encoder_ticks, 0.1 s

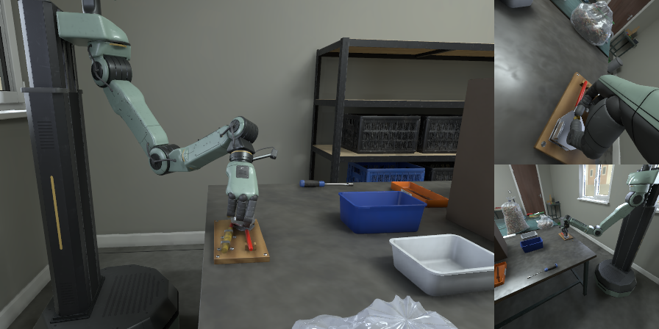R joints 45 37 81 -29 -98 43, 480 -529 30, -7 8 -99, -17 -98 -7, 1, tips 22 41 129, 25 68 130, 8 54 76, -13 52 68. Torso joints 484. Base. Camera 316 -1266 361, 22 95 -22, 97 -22 1
2565,2466,2965,1717,928,2540,1,22,41,129,25,68,130,8,54,76,-13,52,68,484,0,0,2048

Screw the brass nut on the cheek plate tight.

2604,2434,3025,1839,986,2342,3,23,39,129,24,71,130,8,54,76,-13,51,68,484,0,0,2048
